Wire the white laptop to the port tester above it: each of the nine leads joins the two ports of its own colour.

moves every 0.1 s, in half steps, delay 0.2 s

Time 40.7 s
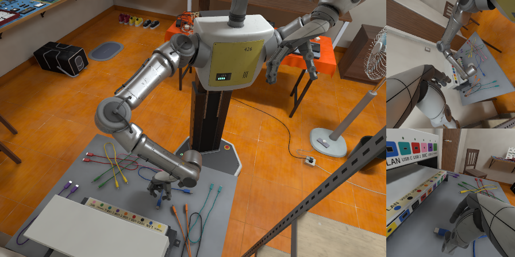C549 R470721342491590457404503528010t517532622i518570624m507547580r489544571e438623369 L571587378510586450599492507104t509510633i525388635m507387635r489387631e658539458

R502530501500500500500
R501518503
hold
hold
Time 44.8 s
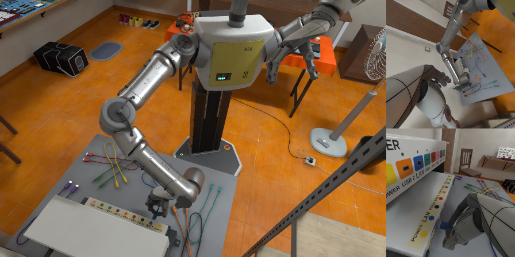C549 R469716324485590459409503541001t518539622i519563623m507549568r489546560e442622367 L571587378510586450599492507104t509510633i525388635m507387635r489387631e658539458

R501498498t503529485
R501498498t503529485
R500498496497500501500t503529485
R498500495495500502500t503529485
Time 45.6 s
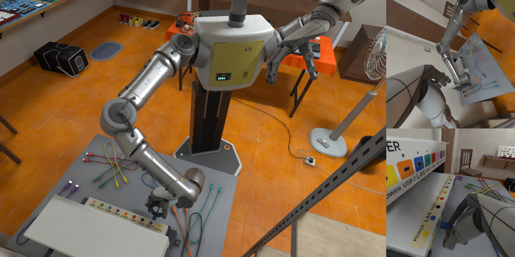C549 R469716323483588456409503541000t518539622i519563623m507549568r489546560e443622366 L571587378510586450599492507104t509510633i525388635m507387635r489387631e658539458

R496498485493500501500t503529485
R495496482495500502500t503529485
R494498484t503529486
R496498489t503529485
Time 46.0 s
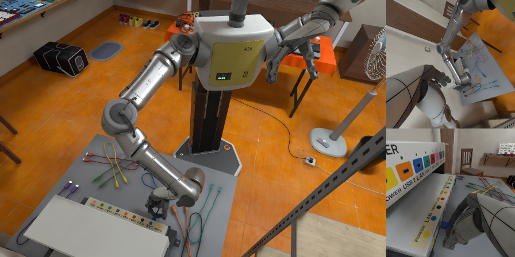C549 R469716322482585451409504541000t518540622i519563623m507549568r489546560e444623366 L571587378510586450599492507104t509510633i525388635m507387635r489387631e658539458

R500496496503500499500t503529485i506473482
R500496500506500496500t504529485
R502498501506500496500t504529485
Rt503529485
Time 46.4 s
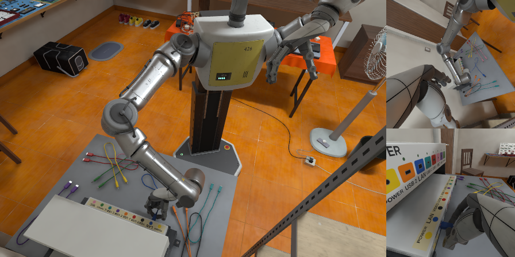C549 R469716321482586452409504541000t518540622i519563623m507549568r489546560e444623366 L571587378510586450599492507104t509510633i525388635m507387635r489387631e658539457

Rt503529485
Rt503529485
Rt502523490i504478488
Rt501508497i502492496
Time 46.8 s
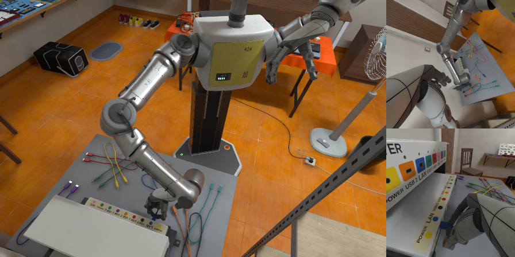C549 R469716322483587454409504541000t518540622i519563623m507549568r489546560e443622366 L571587378510586450599492507104t509510633i525388635m507387635r489387631e658539458

Rt500499500i499500500
Ri499500500
Rt500499500i499500500
Rt500499500i500501500
Rt500497500i500502500
Rt499494500i499505500m500499504r500499503
Ri499505500m500499506r500499506
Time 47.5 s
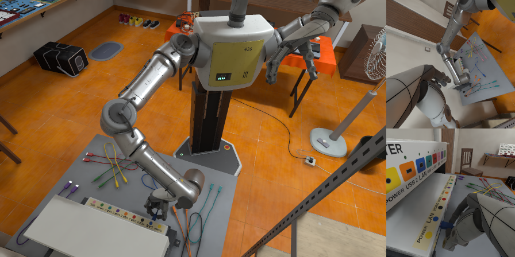C549 R469716321483587454409504541003t518537622i518566624m507549568r489546560e443622366 L571587378510586450599492507104t509510633i525388635m507387635r489387631e658539458

Rm500500506r500499506
R501494503t500498500i500501500m499500507r500499506
R500480504i500499500m499500506r500499505
R507468510502496501500i500499500m500499505r500499504
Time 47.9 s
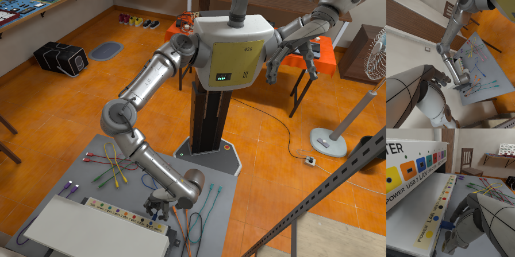C549 R469716321483587454409504541011t517532622i518571624m507548573r489545566e443622366 L571587378510586450599492507104t509510633i525388635m507387635r489387631e658539458

R535476529510486498500m500500502r500499502
R566496552515476496500m500500501
R585510570520470496500
R591514575521468497500
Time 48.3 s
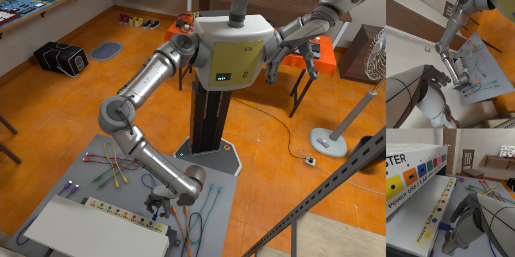C549 R472712324486588455407504537012t516531622i518571624m507547580r489544571e442620366 L571587378510586450599492507104t509510633i525388635m507387635r489387631e658539458

R590514572521468497500e551516479
R584514567521470498500
R564510552515476500500
R541506534511484501500
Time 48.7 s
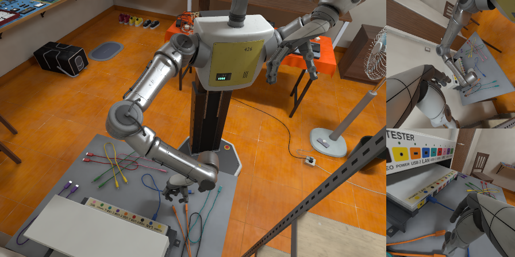C549 R490715338497594466401502516012t516531622i518571624m507547580r489543571e450622363 L571587378510586450599492507104t509510633i525388635m507387635r489387631e658539458

R520502518
R506500507
hold
hold
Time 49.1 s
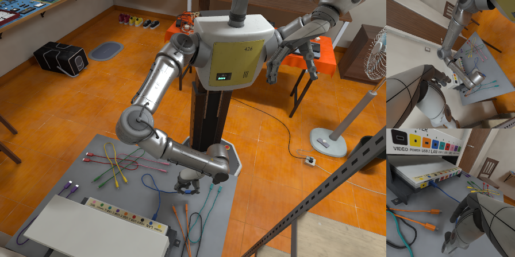C549 R500717346500597474400501504012t516531622i518571624m507547580r489543571e456624361 L571587378510586450599492507104t509510633i525388635m507387635r489387631e658539458

hold
hold
R498506486500498500500
R497514468500496500500
